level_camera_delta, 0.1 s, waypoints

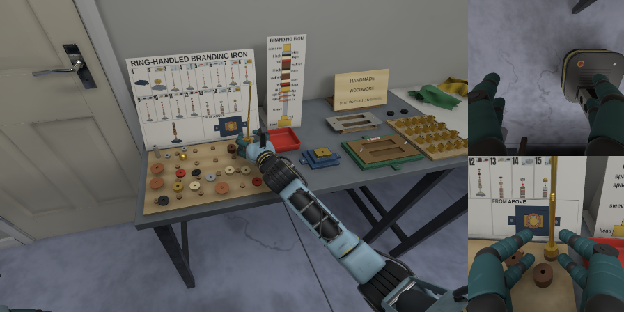R 50 458 538, -29 23 93, 95 0 30, 31, tips 19 -24 131, 19 23 131, -19 24 131, -19 -24 131. L -402 514 37, 0 100 0, 98 0 21, 112, tips 19 66 131, 19 -66 131, -19 -66 131, -19 66 131. Base. Head -12 45. Camera 1302, 0 71 71, 100 0 0

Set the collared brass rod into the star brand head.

R502501501500500500501t500500500i500500500m500500500r500500500 L501500500500500500500 B500500500 E502500
